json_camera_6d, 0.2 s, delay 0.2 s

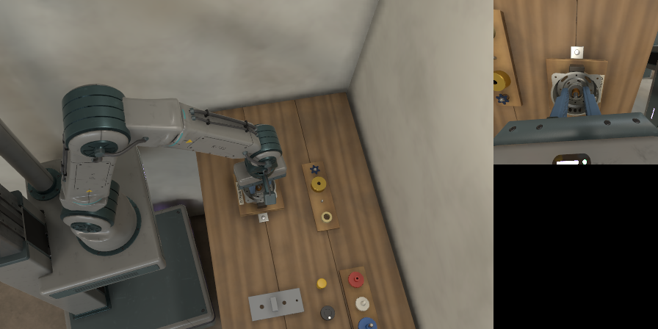R 29 53 1231, -1 41 91, -96 27 -13, 25. Camera 2053, 1 -40 -91
{"arm": {"position": [0.029, 0.053, 1.231], "rotation": [0.295, 0.873, -0.389, -0.955, 0.267, -0.126], "gripper": 0.025}}

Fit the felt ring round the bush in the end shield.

{"arm": {"position": [0.031, 0.046, 1.214], "rotation": [0.295, 0.873, -0.389, -0.955, 0.267, -0.125], "gripper": 0.025}}
